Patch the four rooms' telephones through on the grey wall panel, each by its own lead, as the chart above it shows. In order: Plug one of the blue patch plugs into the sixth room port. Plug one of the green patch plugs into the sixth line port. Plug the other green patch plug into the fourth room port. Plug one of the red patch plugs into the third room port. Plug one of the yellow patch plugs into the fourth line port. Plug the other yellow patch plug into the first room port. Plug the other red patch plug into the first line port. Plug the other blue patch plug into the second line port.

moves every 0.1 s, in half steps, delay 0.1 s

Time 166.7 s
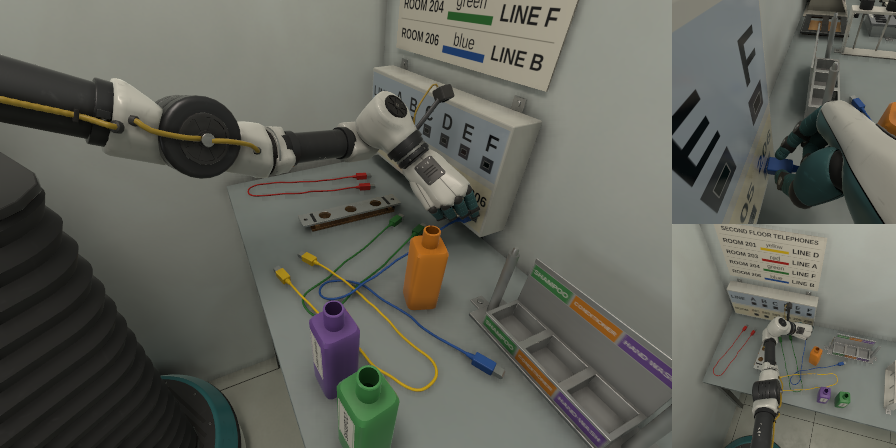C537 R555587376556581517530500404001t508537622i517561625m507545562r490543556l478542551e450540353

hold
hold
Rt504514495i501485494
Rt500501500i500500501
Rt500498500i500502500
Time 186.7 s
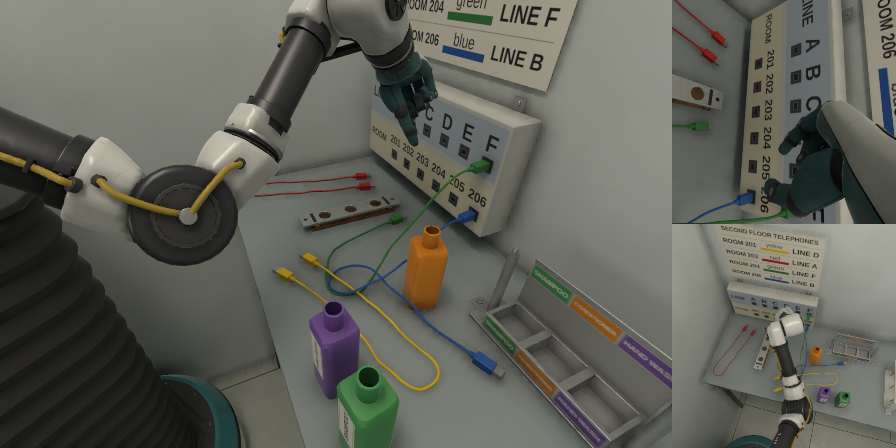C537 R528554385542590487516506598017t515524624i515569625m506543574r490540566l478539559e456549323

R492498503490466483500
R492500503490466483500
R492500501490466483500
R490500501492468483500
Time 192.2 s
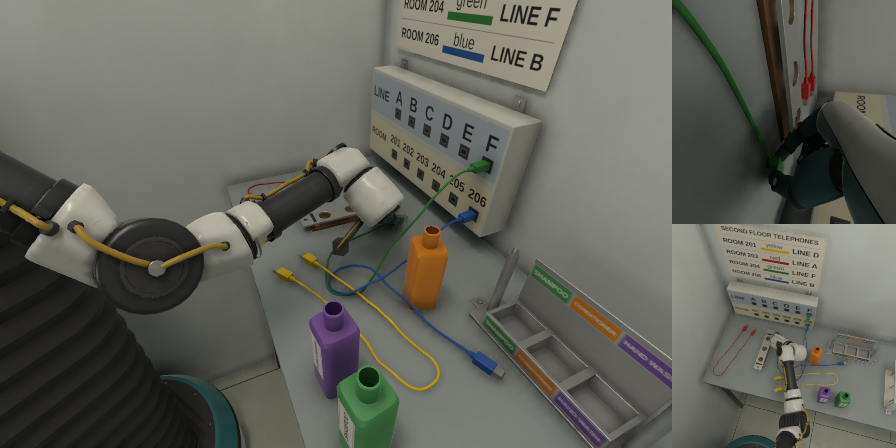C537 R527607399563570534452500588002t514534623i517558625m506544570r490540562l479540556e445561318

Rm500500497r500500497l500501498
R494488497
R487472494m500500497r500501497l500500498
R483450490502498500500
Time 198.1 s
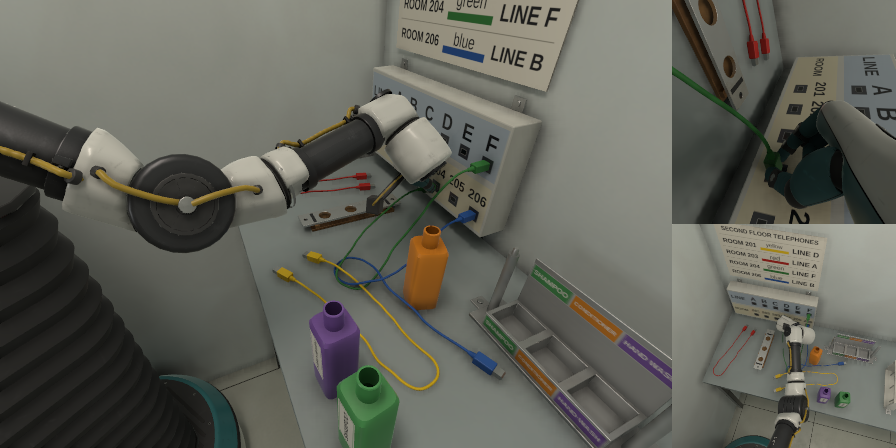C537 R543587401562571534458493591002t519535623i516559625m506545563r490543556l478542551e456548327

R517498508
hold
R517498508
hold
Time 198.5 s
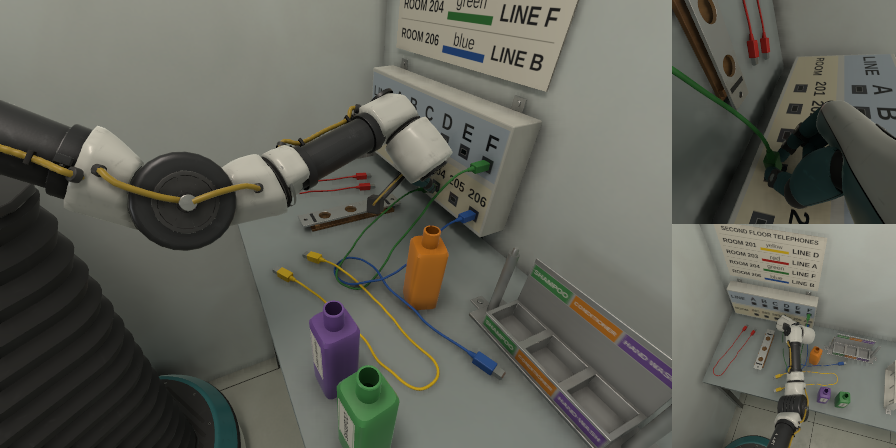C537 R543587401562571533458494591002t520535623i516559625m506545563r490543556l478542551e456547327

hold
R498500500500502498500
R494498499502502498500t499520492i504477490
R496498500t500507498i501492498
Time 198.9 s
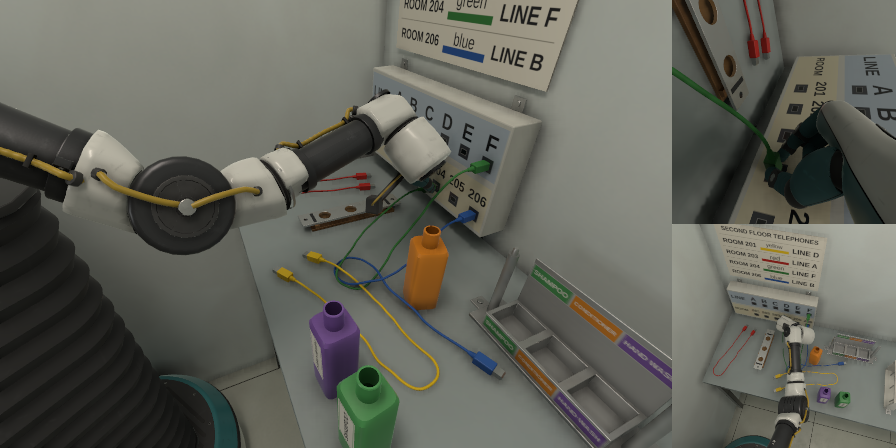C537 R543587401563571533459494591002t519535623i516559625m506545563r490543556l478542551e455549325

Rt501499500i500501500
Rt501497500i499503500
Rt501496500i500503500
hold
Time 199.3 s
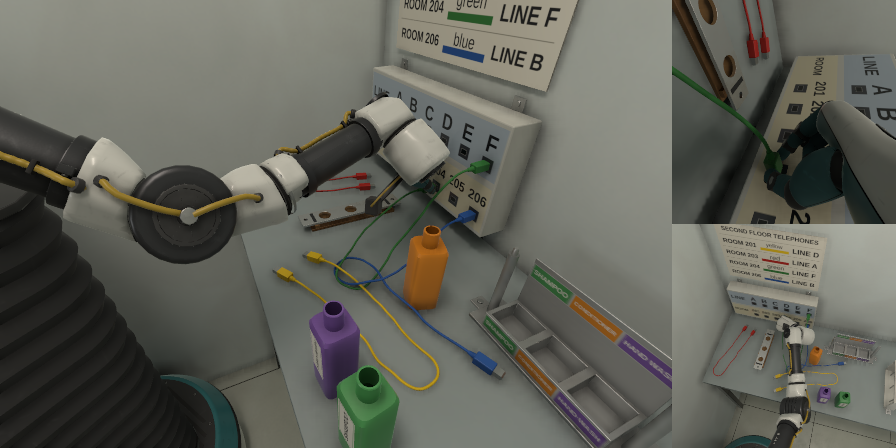C537 R543587401563570533459493591007t520532624i515562626m506545563r490543556l478542551e455549325

hold
Rt498499500i500501499m500500502r500500503l500499503
Rt496499501m500499507r500498506
Ri499501500m500499505r500499504l501498506
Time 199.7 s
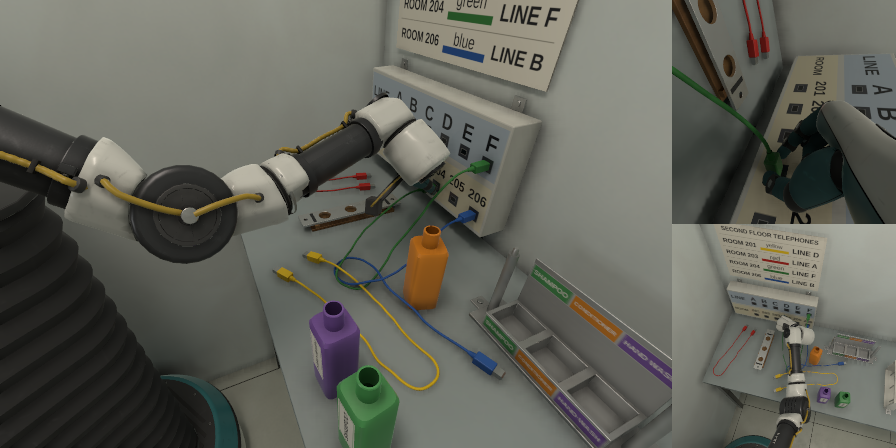C537 R543588401563570533459493591009t519530624i516563625m506545564r490543558l478541553e455550325

Rm500499507r500498506
Rt498499500m500500505l500500503
Rm500500505r500498503l500500502
Rr500500502l500500502
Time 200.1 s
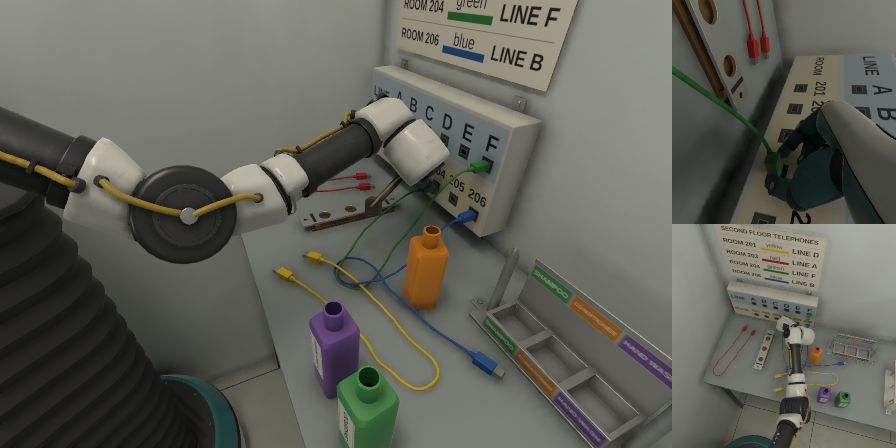C537 R543588401563570533459493591010t515529624i515565626m506543572r490540564l478540558e455550325

R496496498500498498500m500500502
R494496497500492500500r500500501
R494494497498488500500
R494494497498488500500
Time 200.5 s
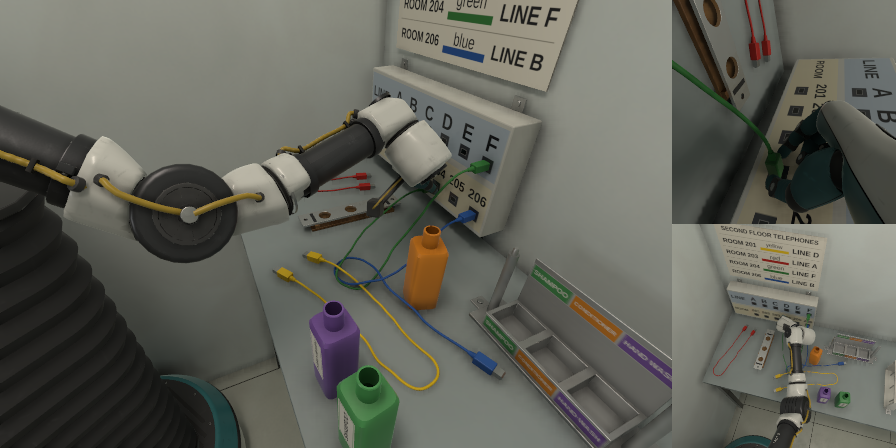C537 R542588401562570536456493590011t515529624i515565626m507543574r490540566l478539559e455549324

R492496497500490500500
hold
hold
R496494500
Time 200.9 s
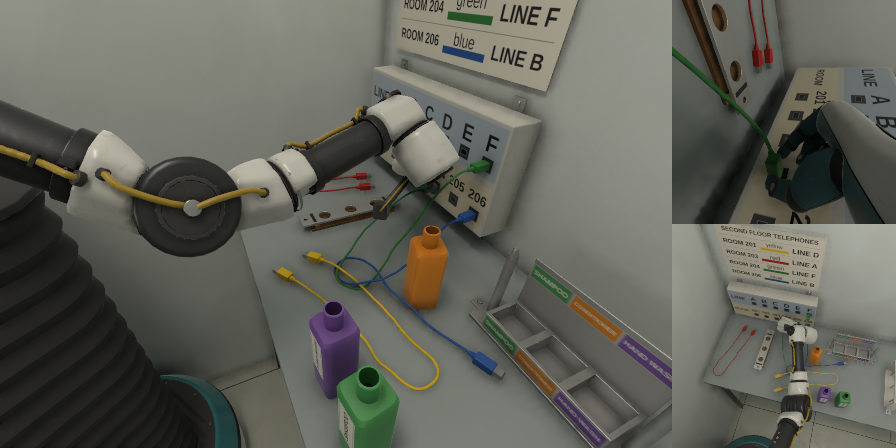C537 R542587401560570539451494587011t515529624i515565626m507543574r490540566l478539559e457547325

Rt500505500i501494500
hold
Ri501494500
Ri500498499
Rt501510497i502487496m500500499r500500499l501500499
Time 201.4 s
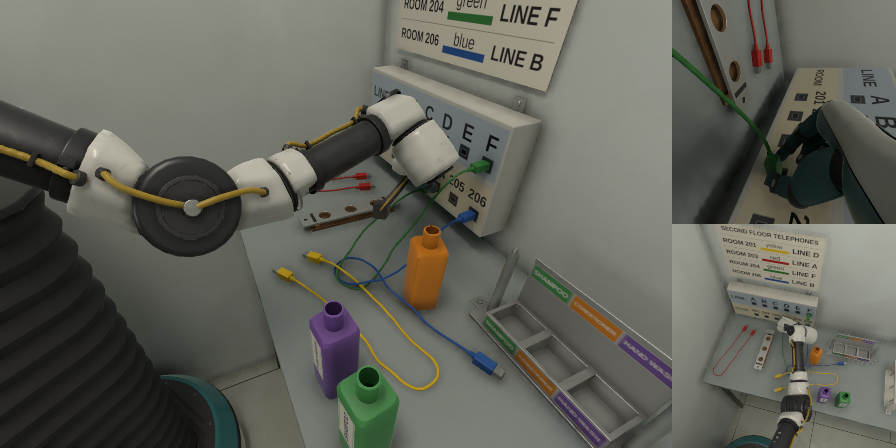C537 R542587401560570539451494587005t515532625i516561626m507543574r490540566l478539559e457547325

Rt502522492i504477490m500500497r500500497l501500497
Rt504530486i506470485
Rt503530487m500500497r500500497
Ri505471486m500500497r500500497l501500498
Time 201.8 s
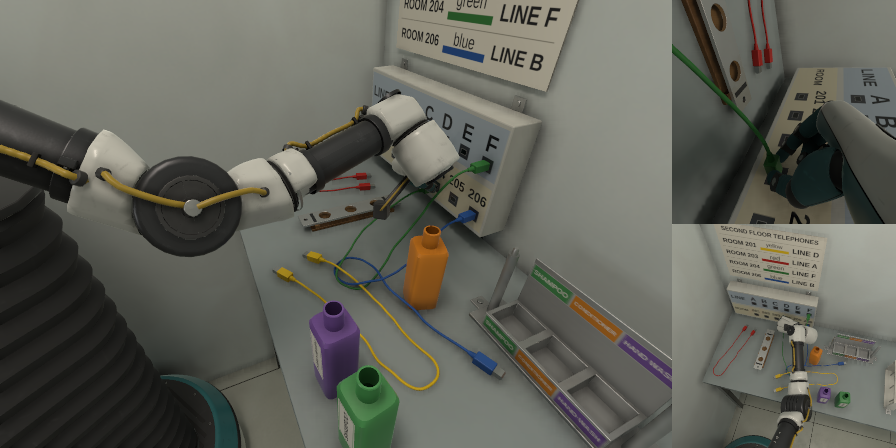C537 R542587401560570539451494587002t515534624i516558625m507544572r490540563l479539557e457547325

Rm500500497l501501498
Rm500500497r500500497l500501498
Rm500500497r500500497l500500498
hold
Rm500500497r500501497l500501498
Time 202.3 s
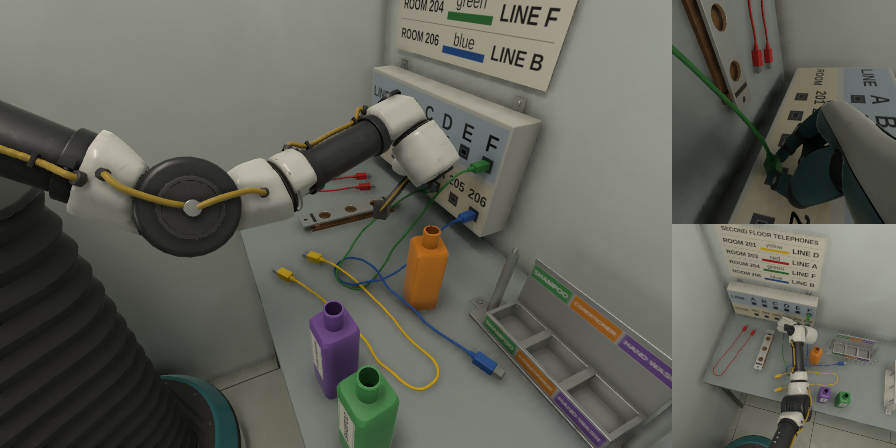C537 R542587401560570539451494587002t515534624i516558625m507544568r490540560l479540554e457547325

hold
Rt504530487m500500497l500501498
hold
Rm500501498r500501499l500501499
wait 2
R498496502r499502499
R502496504
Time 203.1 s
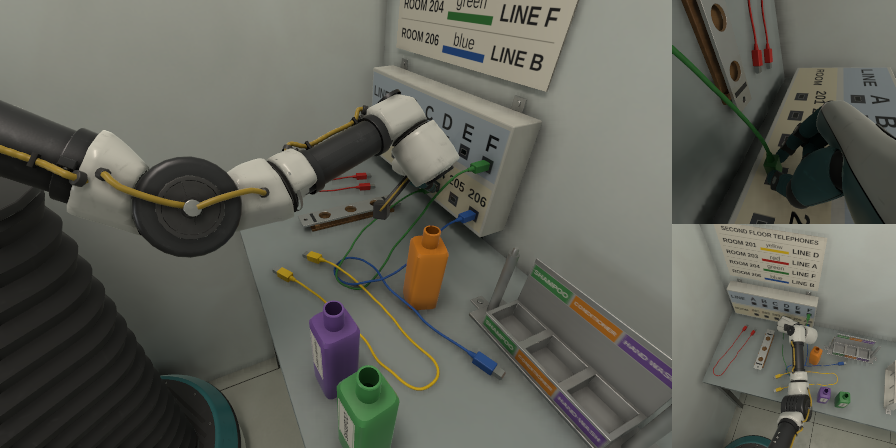C537 R542587401560570539451494587003t515534624i516558625m507545563r490542556l478542551e457547325

R507496507
R511496509
R511496509
R511498507
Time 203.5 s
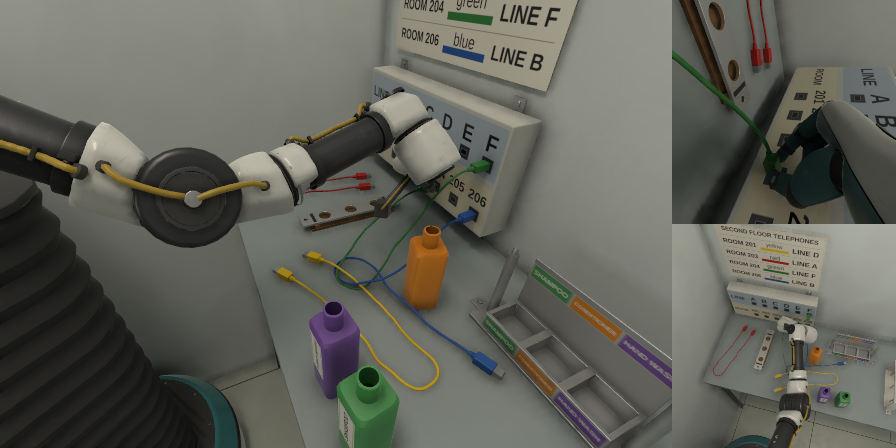C537 R542587401559571539451494587003t517534624i517558625m507545563r490543556l478542551e458545327

R513498508
R515500508
R515500508t501529487i505470485
R515500508
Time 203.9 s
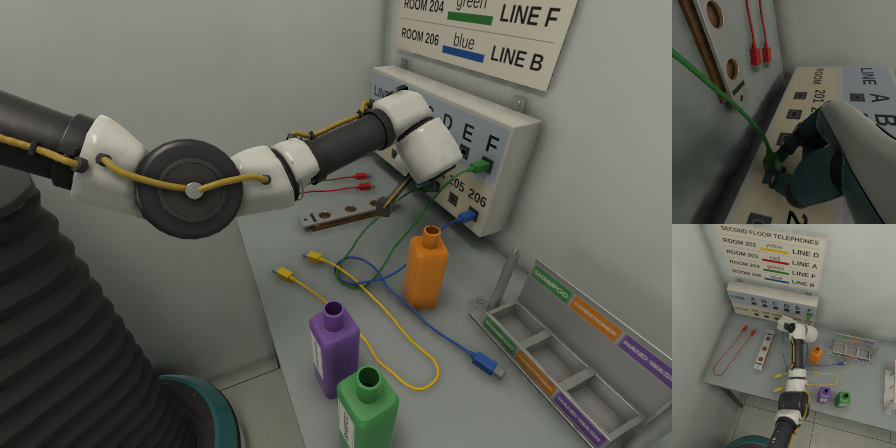C537 R543587401559571539451494587003t518534624i517558625m507545563r490543556l478542551e458544329

R511498505
hold
hold
R500500502500500500500
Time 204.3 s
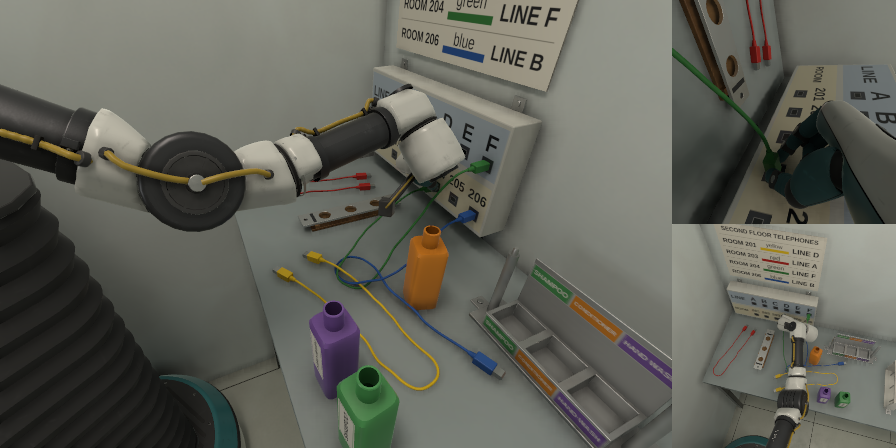C537 R544587402559571539451494587002t518534624i516558625m507545563r490543556l478542551e459543330

R498500502500500498500
R496500500
R492498499
hold
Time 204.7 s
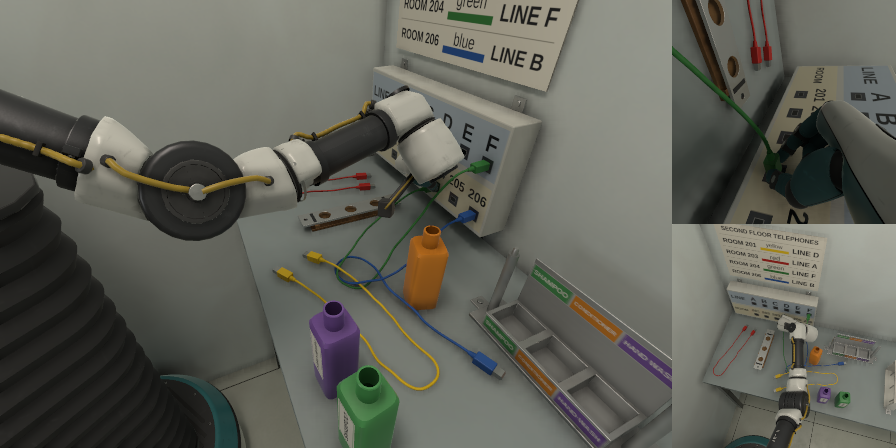C537 R543587401560570539451494587003t517534624i516559625m507545563r490543556l478542551e458545327

hold
hold
Rt501515495i503484494
Rt501500500i500499500
Rt500498500i500502500
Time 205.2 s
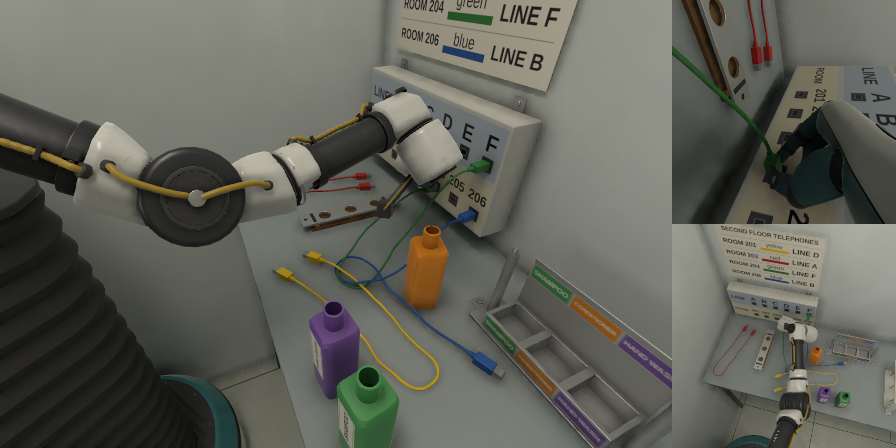C537 R543587401560570539451494587003t516533624i516559626m507545563r490543556l478542551e457546327

Rt500497500i499504500
Rt500492500i499510500m500500502r500499502l500499501
Rt499491500i499510500m500497504r501496503l501498505
Rt499494500i500506500m500499507r500499505l500498503
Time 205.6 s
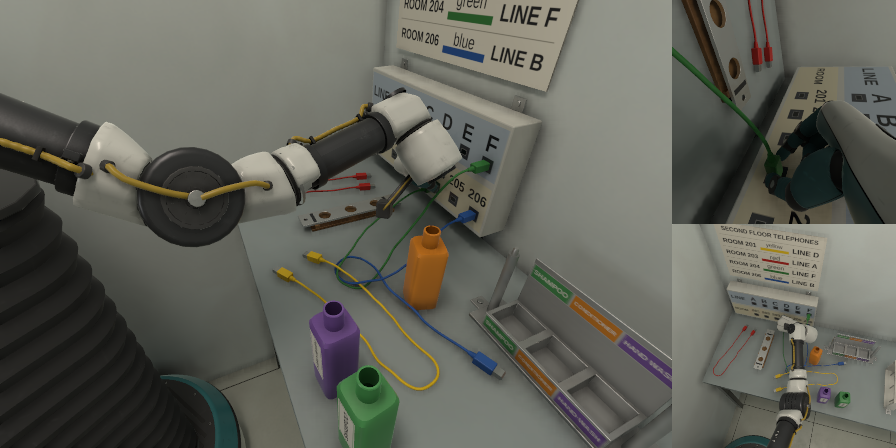C537 R543588402559570539451494587013t516527624i515565626m507545564r490542557l478542551e457546327

Rt499499500m500500504r500499504l501498505
Rm499500506r500500506l500500503
Rm499500505r500499505l500500503
R490488497r500500504l500500502
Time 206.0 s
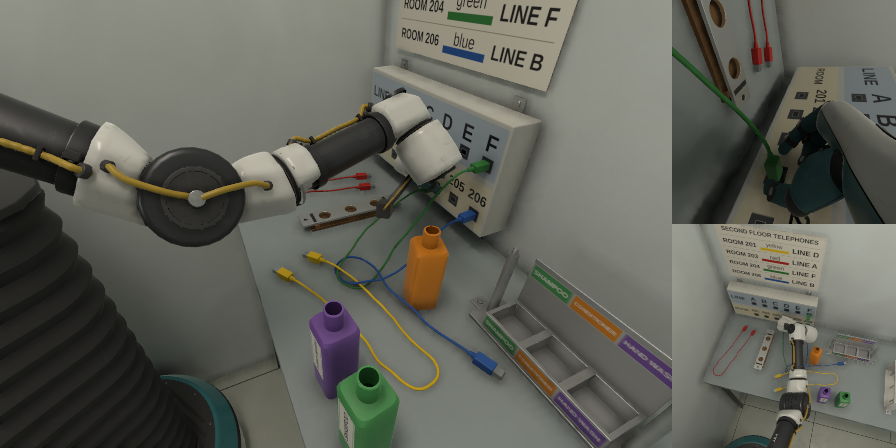C537 R543587401560570539451494587018t515524624i515569626m507544569r490541562l478539556e457546327

R481476494498500502500r500500502
R462462494494500501500m500501501l501500501
R443448502492502499500l501500501
R427452520492506499500
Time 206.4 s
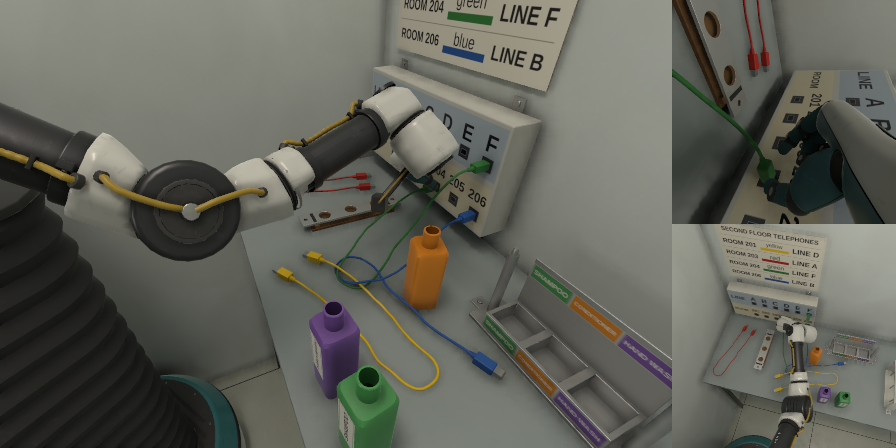C537 R538583401559572537451496587017t515524624i515569626m506543573r490540566l478540558e455551320

R422472548494512499500m500500501
R426492570496518498500
R428500580500524496500
R430506583502526496500
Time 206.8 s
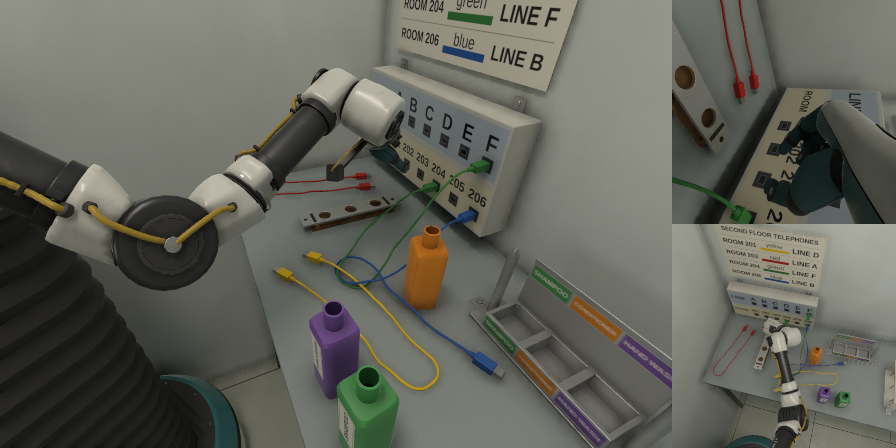C537 R523578411563572528460500592017t515524624i515569626m506543574r490540566l479540559e443560329

R435510579502526496500
R437514579502526496500
R437522577502524496500
R450534567500518496500
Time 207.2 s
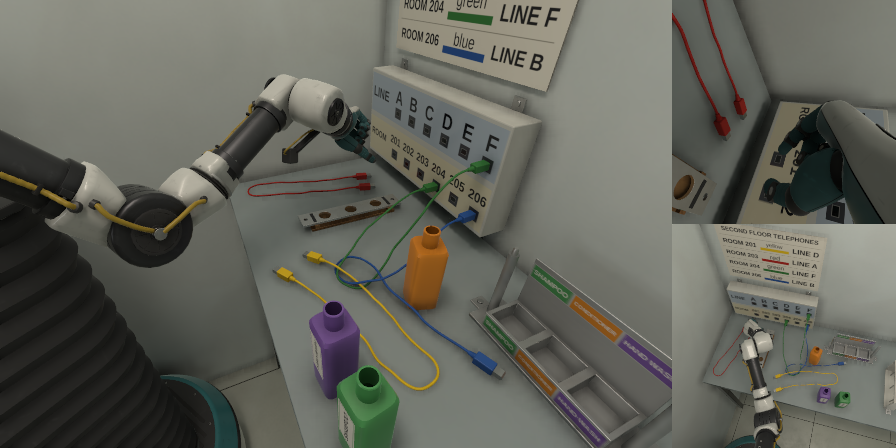C537 R509581427569571517478498598017t515524624i515569626m506543574r490540566l479540559e426565346

R469552547498514498500
R489556523496510498500
R501546508498506498500
R504526500
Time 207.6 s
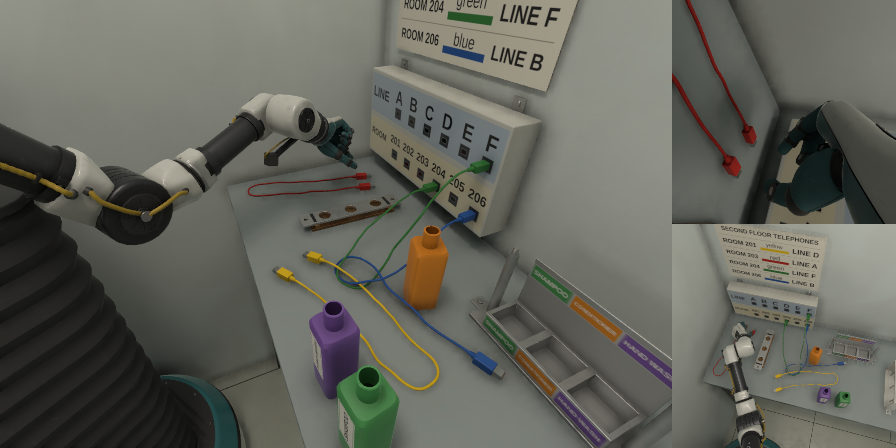C537 R504592436571570509487500599017t515524624i515569626m506543574r490540566l479540559e420564352

hold
hold
hold
hold
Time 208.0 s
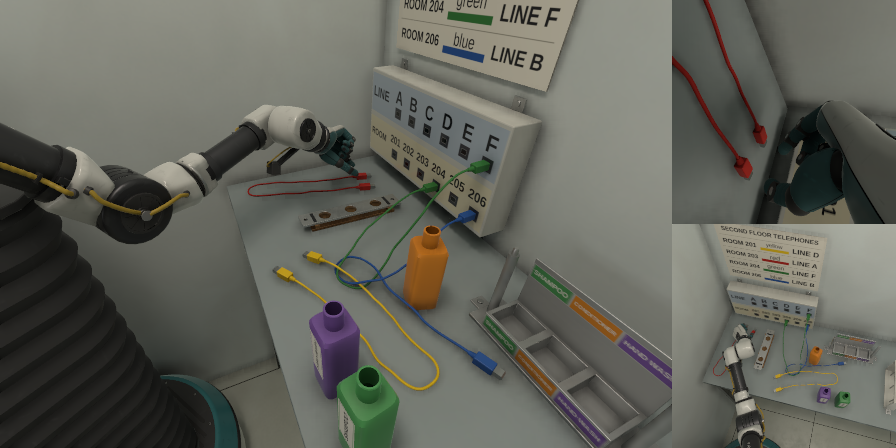C537 R505595436571570509488500599017t515524624i515569626m506543574r490540566l479540559e420564352

R506508501
R514520502
R522530502
R522534500500500498500
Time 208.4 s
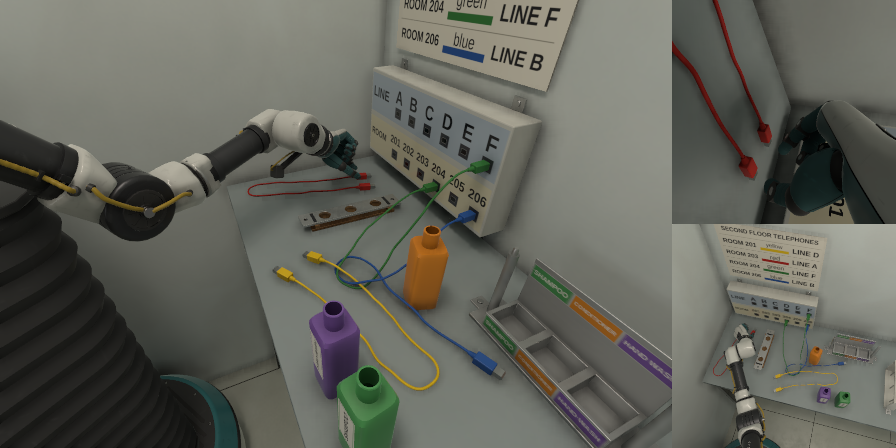C537 R508599436571570509488500599017t515524624i515569626m506543574r490540566l479540559e422563353

R518530500
R512526501
R506522501
R502516500
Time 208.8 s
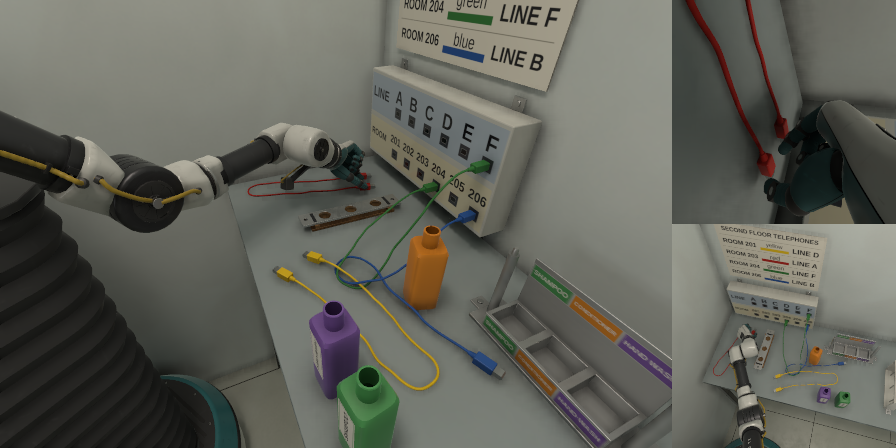C537 R511605436572569509488500599017t515524624i515569626m506543574r490540566l479540559e424561354

R500506500
hold
hold
Rt500505500i500494500
hold
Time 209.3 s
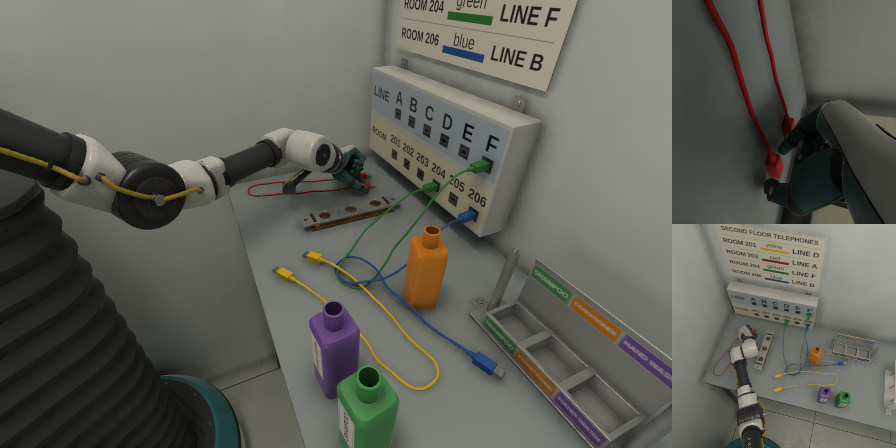C537 R512607436572569509488500599017t515524624i515569626m506543574r490540566l479540559e425560355

Ri500494500
Rt500504500i500493500
Rt500504500i500494500
Rt500504500i501493500
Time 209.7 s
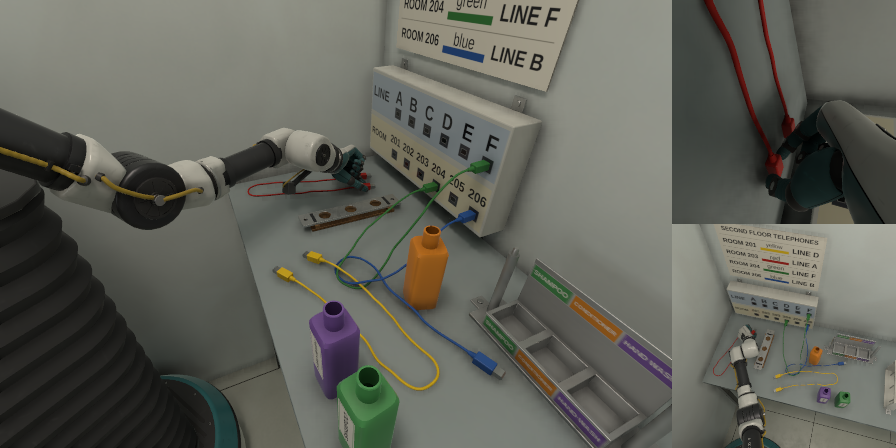C537 R512607436572569509488500599006t515531624i516560626m506544574r490540566l479540559e425560354

Rt500502500i501496500
Rt501511497i502487496m500500499r500500499
Rt502522492i504477490m500500497r500500497l500500498
Rt503531486i506469483
Ri506471484m500500497r500500497l501500497
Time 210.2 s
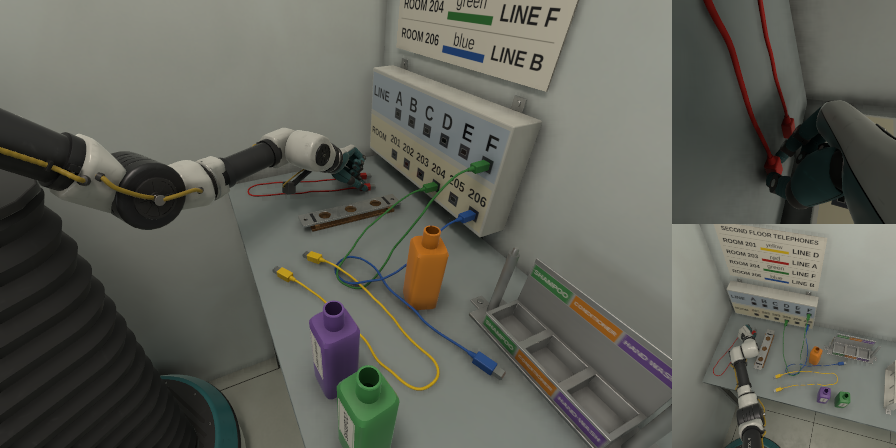C537 R512607436572569509488500599004t515532625i516557626m506544573r490540565l479540559e425560354

Rt503532486i506470484m500500497r500500497
Rt504531487i506470485m500500497l501501498
Rm500500497r500500497l500500498
hold
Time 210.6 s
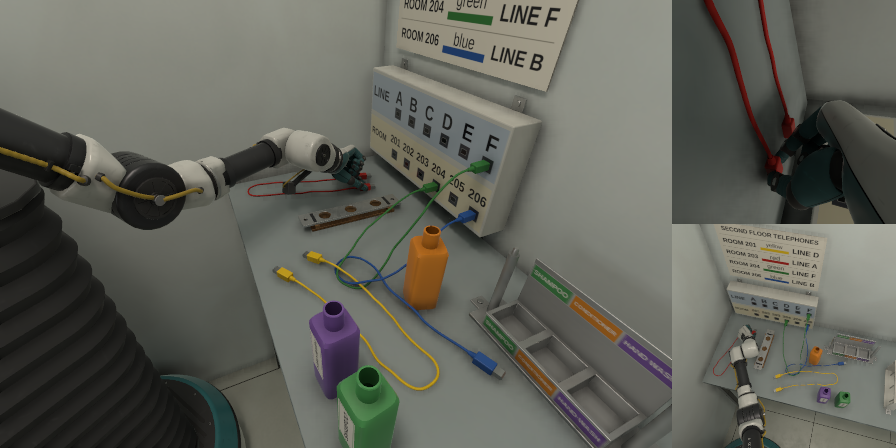C537 R512607436572569509488500599003t515533624i516557626m506544570r490540561l479540556e425560354

Rm500500497r500501497l500500498
R494488497
R486472496500498500500
R481452492502496502500m500500497r500501498l500501498
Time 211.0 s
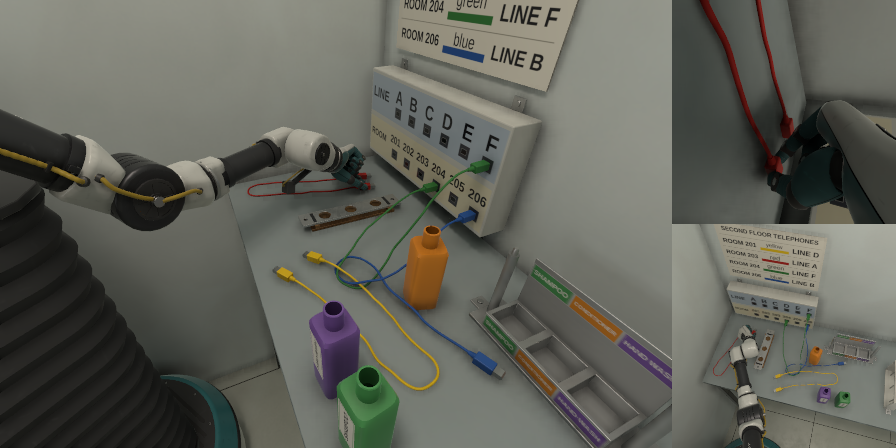C537 R511606436572569509488500599003t515533624i516557626m506544566r490541558l479540553e425561354

R480436484506492503500
R492436463506490503500
R513446437502486502500m500501498r499501499l500501499
R531458419498484502500
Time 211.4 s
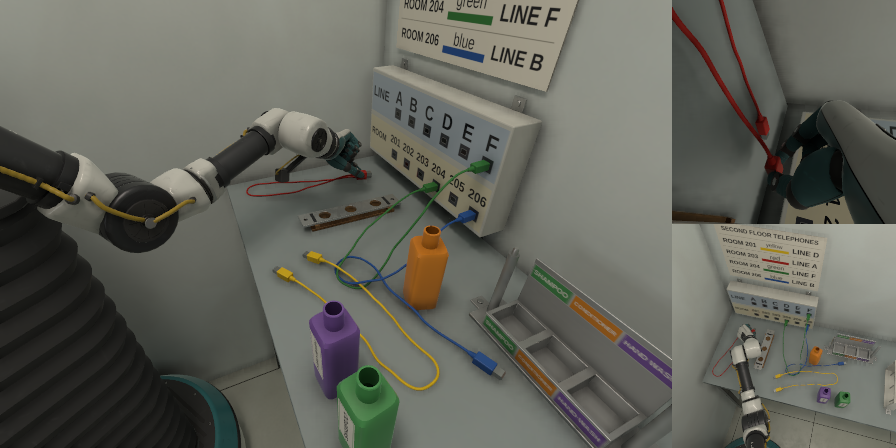C537 R509594431570570515482497598003t515533624i516557626m506544564r490542557l478541551e424565348

R542466412496480502500
R549472419496478502500
R556478434494480499500
R557482456496486498500
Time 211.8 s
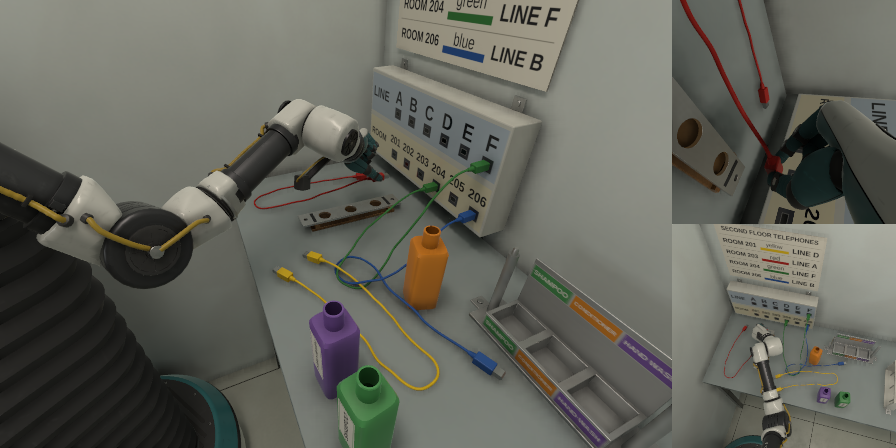C537 R519588414567571523468499595003t515533624i516557626m506545563r490542556l478542551e435565331

R554488482500492498500
R546494501502496500500
R537498510t505531486r500501500
R523498509502500500500
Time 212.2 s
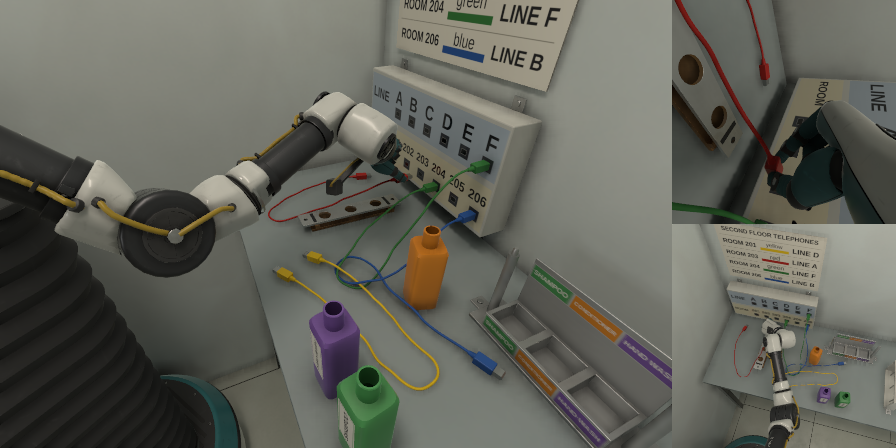C537 R530587412566571527463500593003t515533624i516557626m506545563r490542556l478542551e445558329

hold
hold
hold
hold
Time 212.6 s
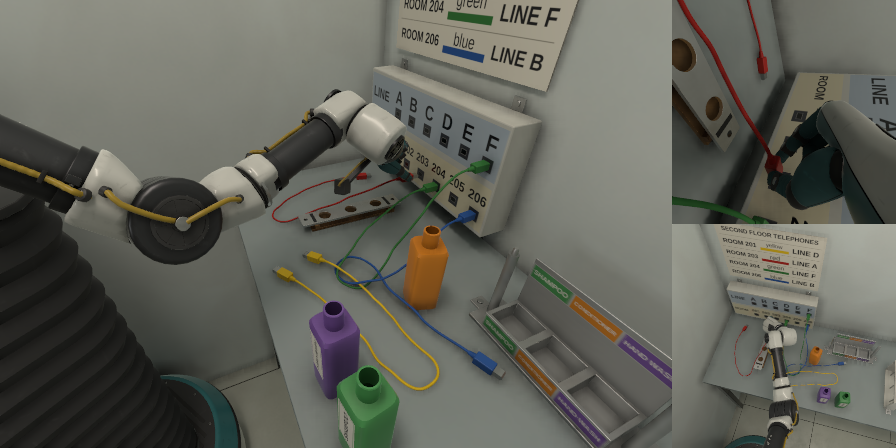C537 R532587412566570527463499593003t515533624i516557626m506545563r490543556l478542551e447556331

hold
R498498500
R502498500502496500500
R506496501504492500500
R506494501
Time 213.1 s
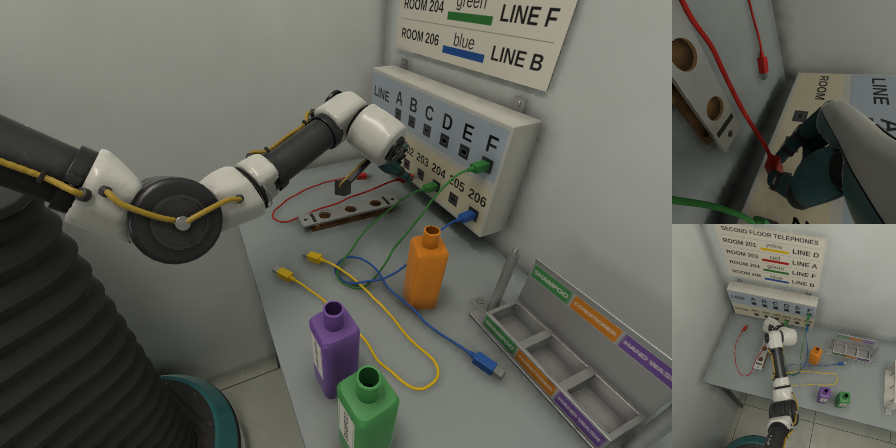C537 R533588413565570529461498592003t515533624i516557626m506545563r490543556l478542551e448555332

R504496500
R504496502500498500500
R504496502
R504494502
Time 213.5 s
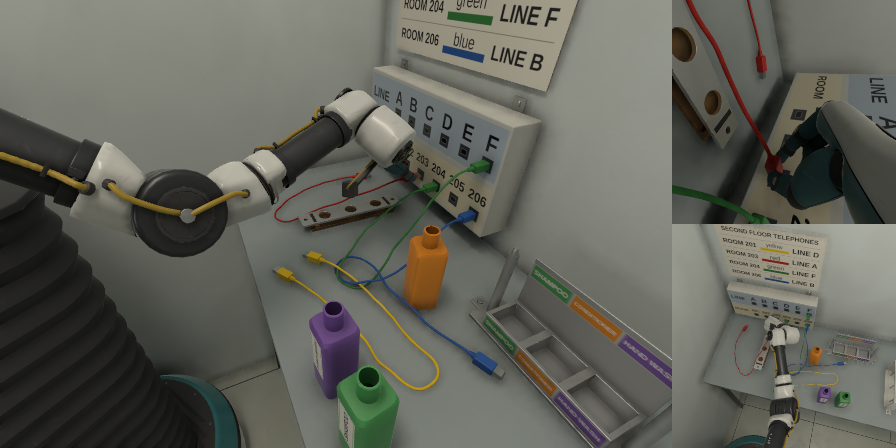C537 R534588413564570531459497591003t515533624i516557626m506545563r490543556l478542551e449553333

R504494502t506531486
R504496502
R506496503
R508496503
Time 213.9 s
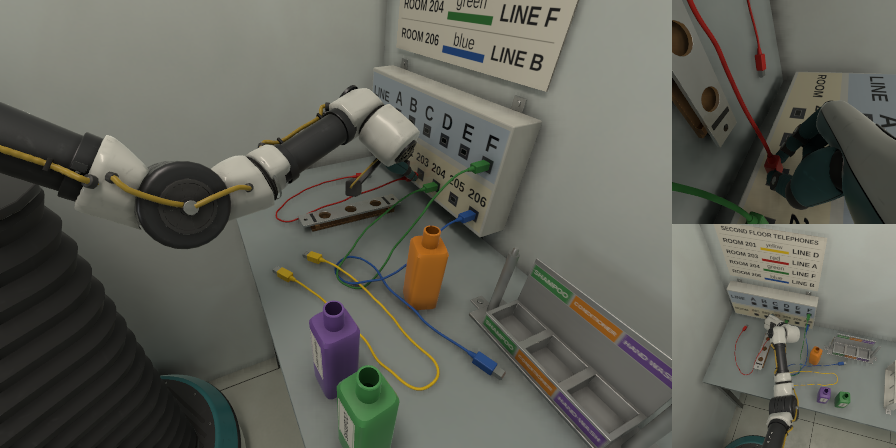C537 R535587414564570531459497591003t516533624i516557626m506545563r490543556l478542551e450552334

R508496503
R498496500500500500500t503530487i506469484
R496498498
hold
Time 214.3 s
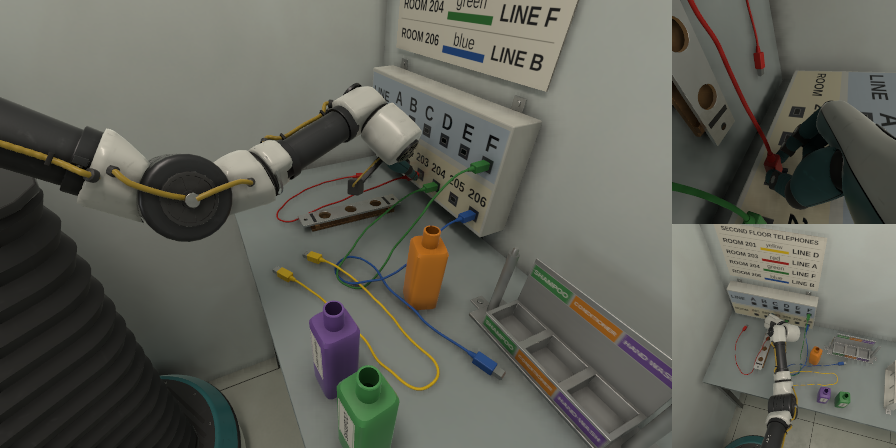C537 R536587414564570531459497591003t517533624i516558626m506545563r490543556l478542551e450551335

hold
hold
hold
hold
R502496498
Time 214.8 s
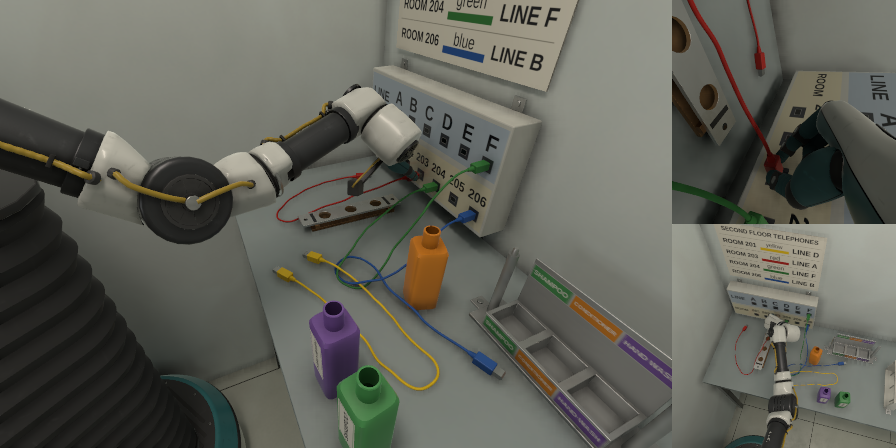C537 R536588414564570531458497591003t517533624i516558626m506545563r490543556l478542551e450551335

R506496499
R512496501
R514496502
R514498500500502498500
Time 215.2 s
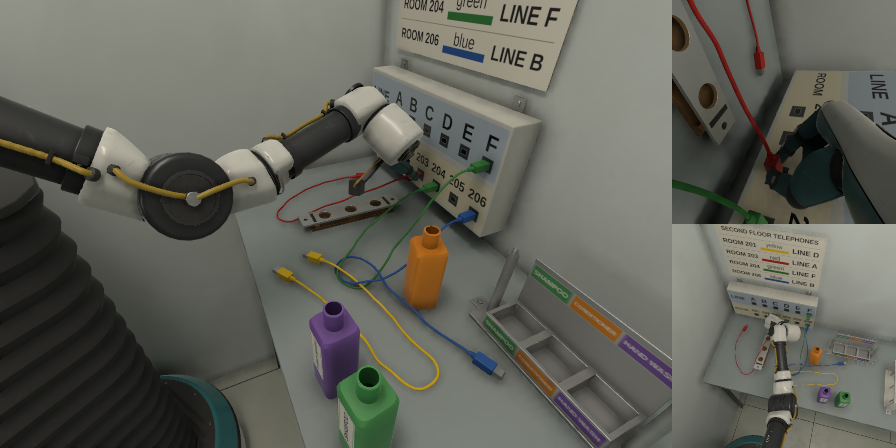C537 R536587414563571531458497591003t517533624i516558626m506545563r490543556l478542551e451550336

R516498500
R518498502t502529487
R518498502
R518498502
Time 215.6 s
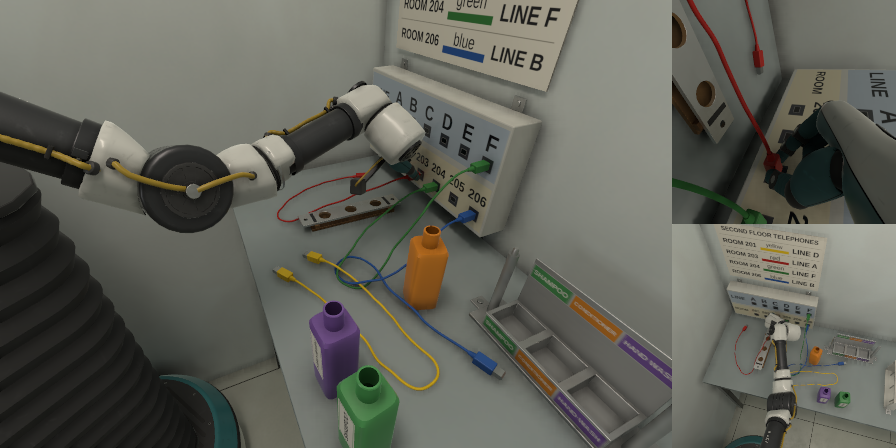C537 R537587414563571531459497591003t518534624i516558626m506545563r490543556l478542551e452548337

R518498504
R519498506
hold
R515498506
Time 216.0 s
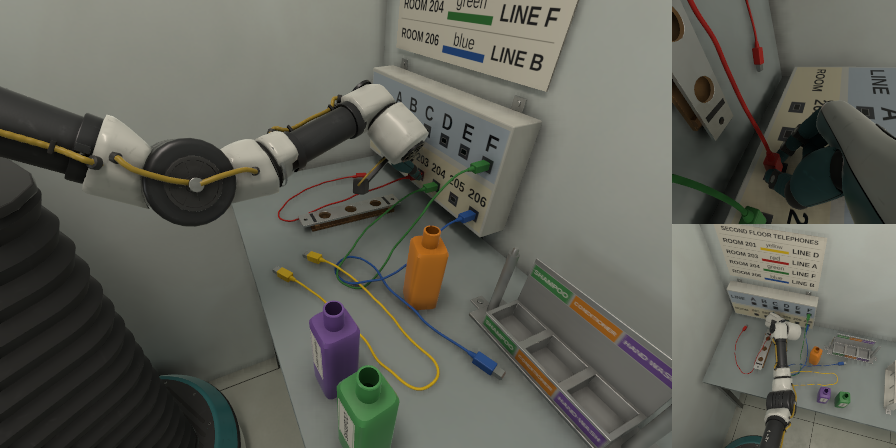C537 R538587415563571531459497591003t519534624i516558626m506545563r490543556l478542551e452547338

hold
R517498506
R517498508
hold
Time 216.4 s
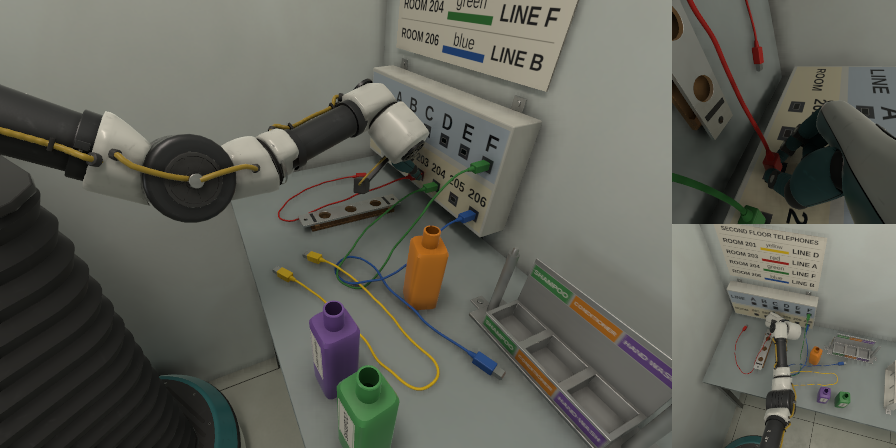C537 R539587415563571531459497591003t519534624i516558626m506545563r490543556l478542551e453546339

hold
R500500502500500500500
R498500502500502498500
R496500500
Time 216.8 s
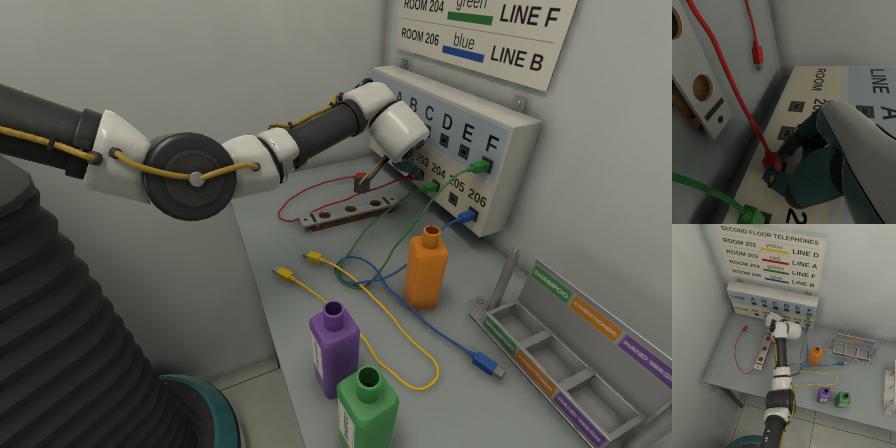C537 R538587415563571531458497591003t519534624i516558626m506545563r490543556l478542551e453547338

R492498499
R492498499
hold
hold
